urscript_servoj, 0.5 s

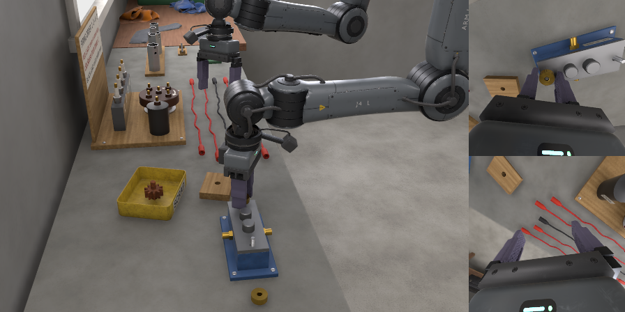R joints 10 -6 -25 95 25 -103 128, 459 -46 1030, 2 15 -99, 80 -60 -7, 94. L joints -7 -1 7 100 2 -93 -25, 390 290 926, 0 0 -100, 28 96 0, 34. Torso joints 726. Base. Camera 385 1055 1465, 3 -87 -50, -100 -3 0
servoj([0.1730, -0.1117, -0.4329, 1.6631, 0.4381, -1.8017, 2.2382]) # right
rq_move(0) # right
servoj([-0.1196, -0.0121, 0.1135, 1.7389, 0.0386, -1.6171, -0.4340]) # left
rq_move(162) # left
set_torso([0.726])
set_base([0.000, 0.000, 0.0000])

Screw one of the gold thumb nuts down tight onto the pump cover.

servoj([-0.0957, 0.0290, -0.0142, 1.7124, 0.5312, -1.6263, 0.3055]) # left
